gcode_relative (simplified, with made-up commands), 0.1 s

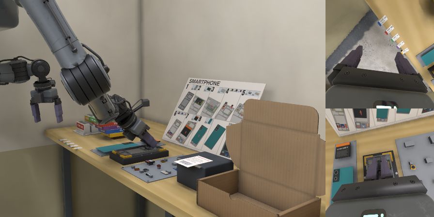R 522 -130 868, 72 -2 -69, -3 -100 -1, 13. L 275 243 928, 12 3 -99, 59 -81 5, 94. Base. Camera -178 -1126 1180, 60 79 -15, 80 -60 0

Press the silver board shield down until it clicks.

T1 G91 G1 X0.9 Y0.5 Z3.0 A-0.2 B-0.1 C-0.1 S31.8
